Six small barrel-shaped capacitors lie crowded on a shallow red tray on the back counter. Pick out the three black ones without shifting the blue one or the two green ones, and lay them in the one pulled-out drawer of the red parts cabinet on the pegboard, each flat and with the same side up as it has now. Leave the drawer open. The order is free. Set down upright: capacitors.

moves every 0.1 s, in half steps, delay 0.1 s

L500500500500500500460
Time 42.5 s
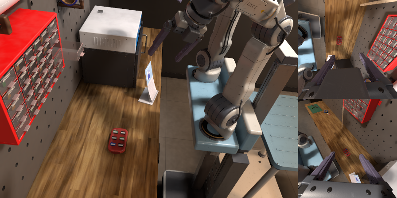C541 R537590524455573448425501566080e598568496 L524592402464590524408470476080e603569419

L497506504500504500460
L487518510498508500460
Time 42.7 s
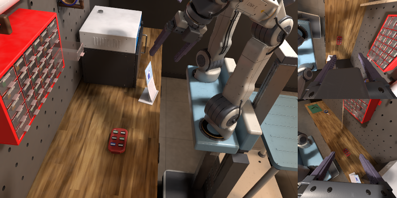C541 R537590524455573448425501566080e598568496 L524592402464590524408470476056e603569419

L474538519496518502487
L459558529493528505500
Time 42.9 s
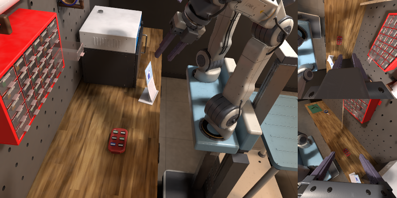C541 R537590524455573448425501566080e598568496 L523593403464590525407469478028e603569419

L448576537489536509500
L443588543485540512500
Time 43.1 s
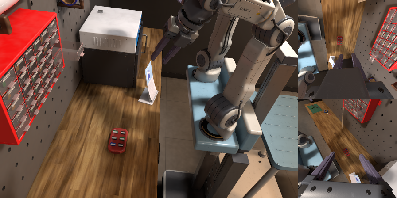C541 R537590524455573448425501566080e598568496 L519598405465590526406468486028e603569418

L439596546481542512500
L441600547480542515500
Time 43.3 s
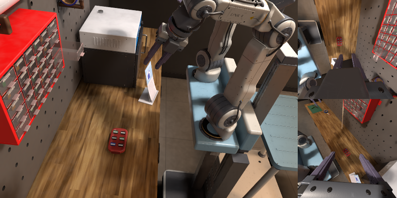C541 R537590524455573448425501566080e598568496 L514606408465590526407464498028e603569417

L441600545478540515500
L445600547476540517500
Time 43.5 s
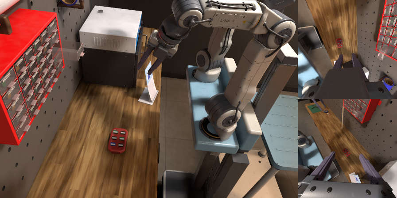C541 R537590524455573448425501566080e598568496 L509614412465590525409461512028e602568415

L447600545474538517500
L449602544474538517500
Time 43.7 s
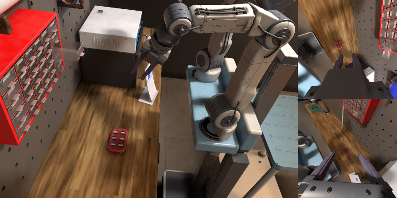C541 R537590524455573448425501566080e598568496 L505622416464590522412459525028e601568413

L451604544474538517500
L453604544474538517500
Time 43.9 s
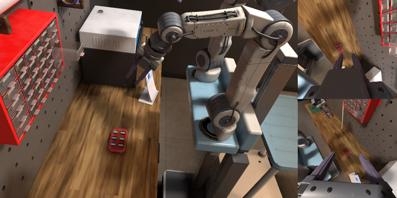C541 R537590524455573448425501566080e598568496 L501631420462590520418457537028e599568412

L455606546474538517500
L459606545474538517500
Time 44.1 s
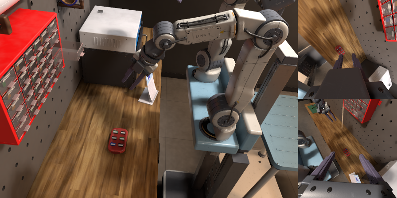C541 R537590524455573448425501566080e598568496 L497639423459590517424456549028e596568411

L461608545474538515500
L463610545473540511500
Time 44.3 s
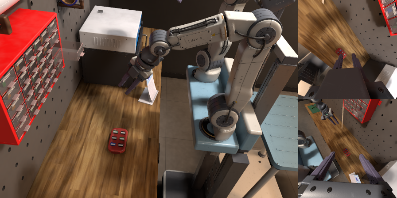C541 R537590524455573448425501566080e598568496 L493648427457589515432457560028e591567411

L465614547475540509500
L469616546475542507500
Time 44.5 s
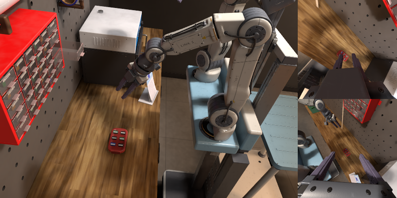C541 R537590524455573448425501566080e598568496 L490657431456589513441460570028e585567411

L474618548477542507500
L476618547479544507500
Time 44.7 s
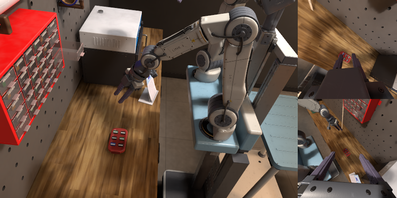C541 R537590524455573448425501566080e598568496 L488667434456589512450465579028e577568413

L478620549481544506500
L480620549483546506500
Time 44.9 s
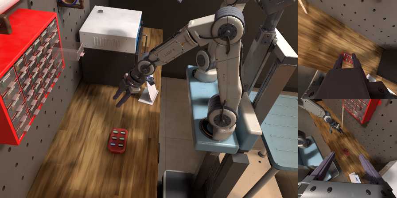C541 R537590524455573448425501566080e598568496 L486677438456589512461469587028e568570416

L484622548485546506500
L486626550485544506500
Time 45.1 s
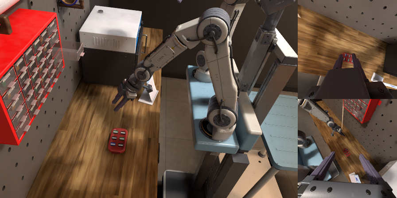C541 R537590524455573448425501566080e598568496 L484687442456589513473473593028e560573420

L488632552485538506500
L490636552485530508500
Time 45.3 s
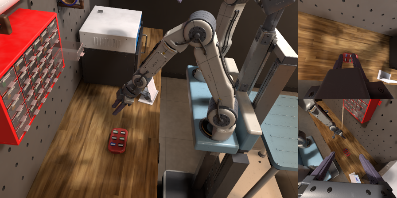C541 R537590524455573448425501566080e598568496 L483697446456589515486477596028e551577423

L494638551487520510500
L498640549489512509500
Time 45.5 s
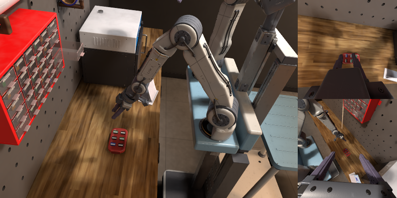C541 R537590524455573448425501566080e598568496 L482708451455588515494481598028e542584428

L500640548493508511500
L502640548495504511500
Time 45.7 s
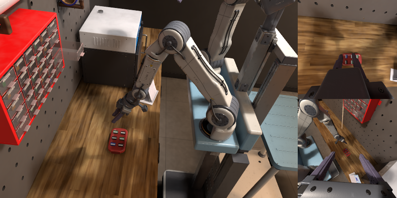C541 R537590524455573448425501566080e598568496 L481720455454588513498484599028e534592435

L506640548497504510500
L510640547497504510500
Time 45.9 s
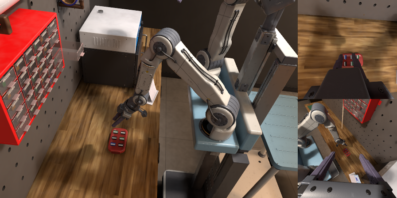C541 R537590524455573448425501566080e598568496 L481731458451586513499485599028e528602441

L512632545497506508500
L513620541497508506500
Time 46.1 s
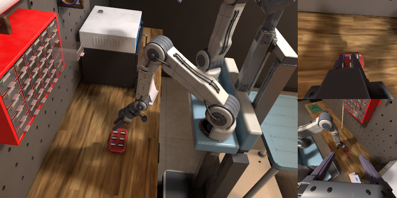C541 R537590524455573448425501566080e598568496 L482743462449585513501486599028e524613448

L512598533
L509572523498506502500
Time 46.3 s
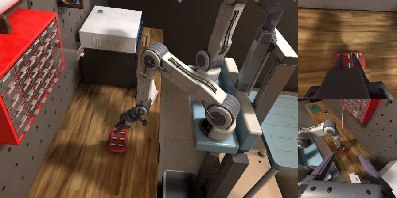C541 R537590524455573448425501566080e598568496 L483753466448584513503487599028e522623453

L506546515
hold
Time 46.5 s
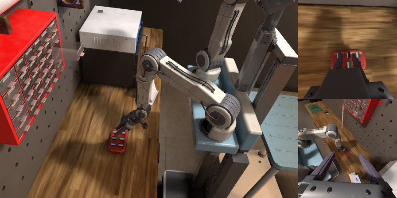C541 R537590524455573448425501566080e598568496 L484758468447584513505488599028e522631456

hold
hold
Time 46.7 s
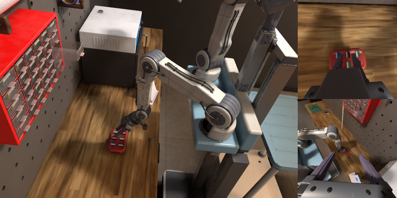C541 R537590524455573448425501566080e598568496 L484760468447584513505488599028e522633457

L500502500
L498510500
L498522502
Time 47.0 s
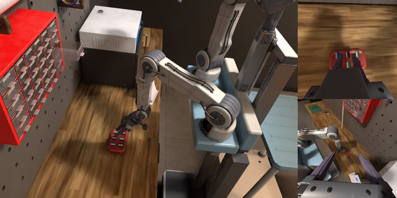C541 R537590524455573448425501566080e598568496 L484760468447584513505488599028e522634457

L497540504
L495552507
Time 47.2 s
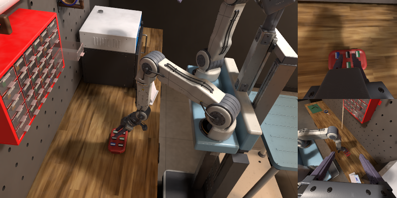C541 R537590524455573448425501566080e598568496 L484762468448584513505488599028e522635457

L493556507
L491552507
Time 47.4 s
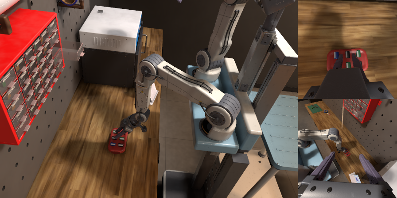C541 R537590524455573448425501566080e598568496 L483767469447584513505488599028e521639458

L493540505
L495530505
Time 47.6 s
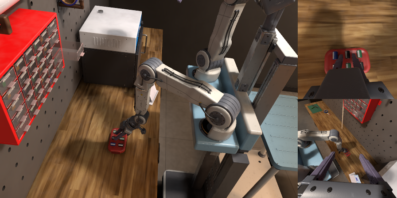C541 R537590524455573448425501566080e598568496 L483771470448584513505488599028e521643458

hold
hold
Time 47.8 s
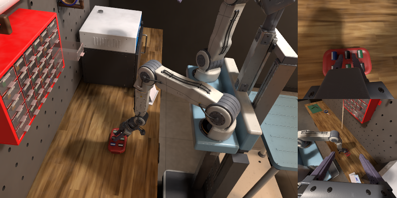C541 R537590524455573448425501566080e598568496 L482773470447584513505488599028e521646458

L500502500
hold
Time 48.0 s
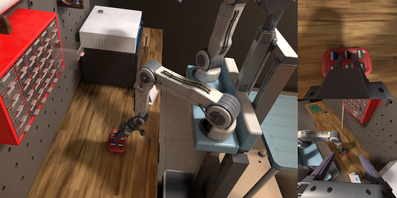C541 R537590524455573448425501566080e598568496 L482774470447584513505488599028e521647458

hold
L500500500500500500484
hold
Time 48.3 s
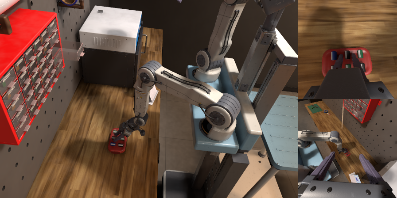C541 R537590524455573448425501566080e598568496 L482774470447584513505488599028e521647458

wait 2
L500492500500500500495
L500482500
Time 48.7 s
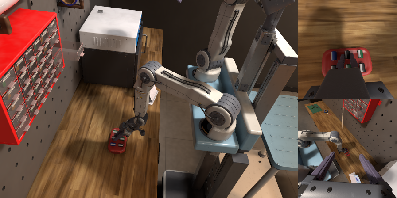C541 R537590524455573448425501566080e598568496 L482774470447584513505488599017e521647458

L502462500
L502440498
